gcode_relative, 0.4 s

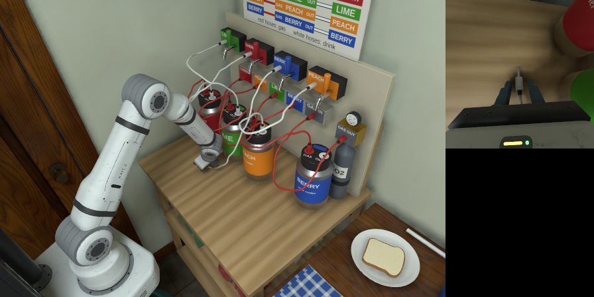R 607 49 23, 23 44 -87, 97 -20 16, 36. Base. Camera -83 -614 966, 57 47 -67, 56 -82 -9

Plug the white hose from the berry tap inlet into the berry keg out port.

G91 G1 X0.0 Y0.0 Z0.0 A0.0 B0.0 C0.0 S0.0
